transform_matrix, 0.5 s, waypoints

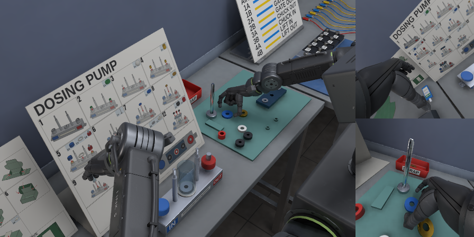R 565 -327 30, 7 43 -90, 99 -15 0, 39, tips 12 5 98, 13 76 101, 6 37 62, -9 34 55, -18 33 50. L 438 277 302, 0 0 -100, -100 0 0, 81, tips 13 10 103, 18 -89 104, 3 -90 105, -11 -90 102, -24 -88 86. Base. Camera -7 587 934, 50 -56 -66, -76 -65 -2
right matrix: 0.134 0.989 0.065 0.565 0.889 -0.149 0.433 -0.327 0.438 0.000 -0.899 0.030; gripper: 0.039; thumb: 0.012 0.005 0.098; index: 0.013 0.076 0.101; middle: 0.006 0.037 0.062; ring: -0.009 0.034 0.055; little: -0.018 0.033 0.050
left matrix: 0.000 -1.000 -0.002 0.438 -1.000 0.000 0.000 0.277 0.000 0.002 -1.000 0.302; gripper: 0.081; thumb: 0.013 0.010 0.103; index: 0.018 -0.089 0.104; middle: 0.003 -0.090 0.105; ring: -0.011 -0.090 0.102; little: -0.024 -0.088 0.086
base: 0.000 0.000 0.000

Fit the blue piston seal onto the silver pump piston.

right matrix: 0.144 0.987 0.070 0.565 0.886 -0.160 0.435 -0.327 0.441 -0.001 -0.898 0.023; gripper: 0.016; thumb: 0.014 0.026 0.089; index: 0.015 0.053 0.090; middle: 0.006 0.037 0.061; ring: -0.009 0.034 0.054; little: -0.018 0.032 0.049
left matrix: -0.001 -1.000 -0.002 0.438 -1.000 0.001 -0.002 0.277 0.002 0.002 -1.000 0.302
base: 0.000 0.000 -0.001
